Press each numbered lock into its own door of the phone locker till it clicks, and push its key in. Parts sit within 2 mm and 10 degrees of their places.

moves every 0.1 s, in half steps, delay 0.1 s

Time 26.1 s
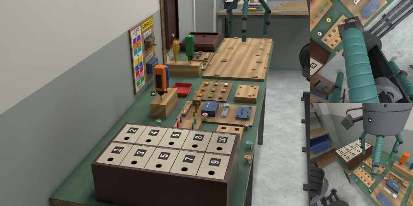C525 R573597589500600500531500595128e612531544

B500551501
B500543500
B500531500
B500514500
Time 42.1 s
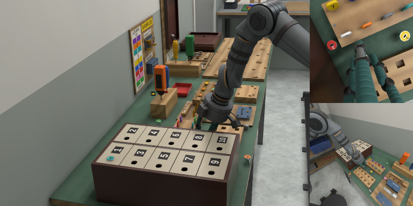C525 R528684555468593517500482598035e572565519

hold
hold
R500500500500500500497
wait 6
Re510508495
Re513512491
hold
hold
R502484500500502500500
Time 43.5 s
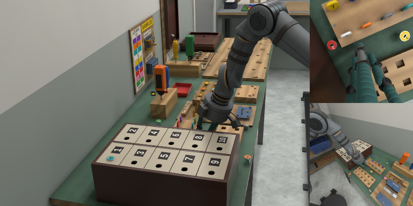C525 R528684555468593517500482598028e572565519

R502460500500504500500
R496426496500510500500e518450466
R491400491498516500500e518426462
R488386481500520498500e513412456
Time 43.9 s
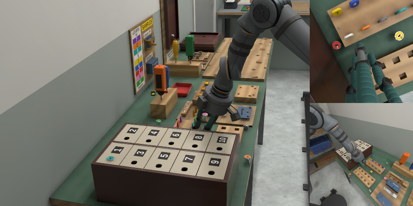C525 R527671554468593519506482598028e574554514

R481400476500518498500e510428459
R473422469500516500500e511456453
R455426451500518500500
R438430430500520500500
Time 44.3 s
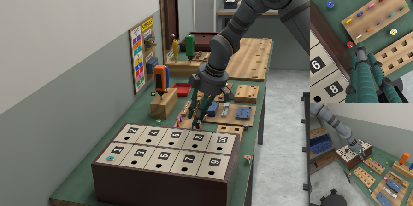C525 R521651547471593523519482596028e577543503

R427448417500520498500
R420470412500520500500
R418488410500520500500
R418496406500520500500
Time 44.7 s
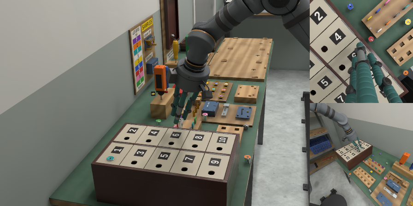C525 R504643528476593527533482592028e570546489

R417500404500520502500
R418502406500520502500
R418504408500520502500
R420506412500520502500
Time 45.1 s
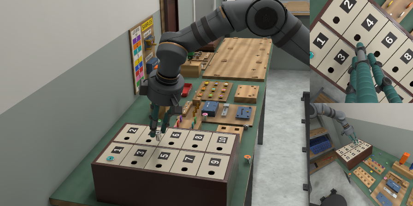C525 R488643510480593531546481587028e560554481

R425510419500518502500
R438512432498514502500
R461512456498508502500
R482508482
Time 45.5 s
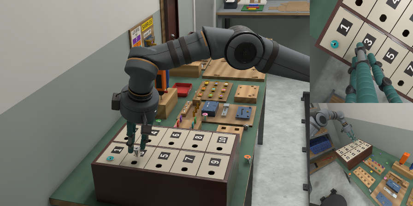C525 R473646494484593533557481580028e545571474

R493504495498500502500
hold
hold
hold
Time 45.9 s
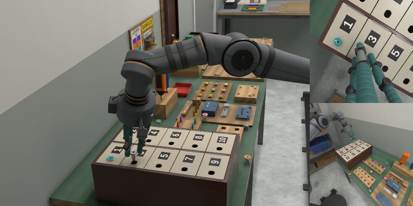C525 R472647493484593533558482580028e543575473

hold
hold
R500498500
hold
R500498500
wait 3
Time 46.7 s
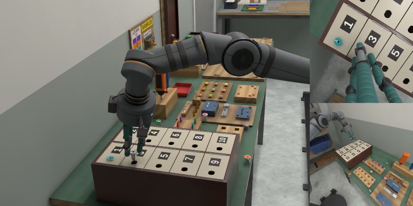C525 R472646493484593533557482580028e543574473

R498506498
R498514498
R498522500
R500526500
R500524500
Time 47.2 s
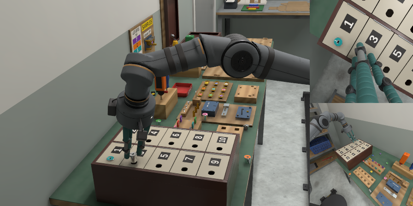C525 R472649493484593533557482580028e542576473

R500518500
R500510500
R500504500
hold
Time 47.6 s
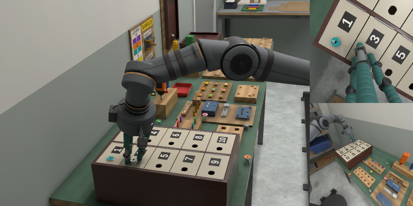C525 R472653493484593533557482580028e542577472

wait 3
R500502500
hold
hold
R500502500500500500510
hold
hold
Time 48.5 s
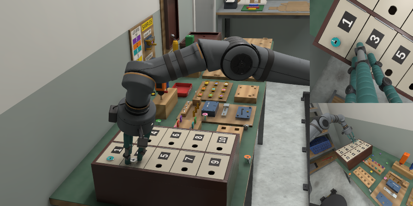C525 R472653493484593533557482580031e542577472

hold
R500500498
R500492498
R500490498500500500490
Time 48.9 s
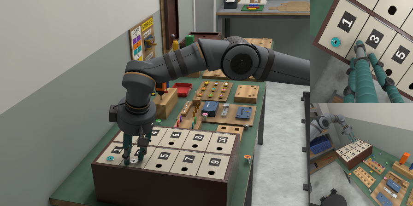C525 R472652492484593533557482580038e542577472

R500492500500500500469
hold
hold
hold
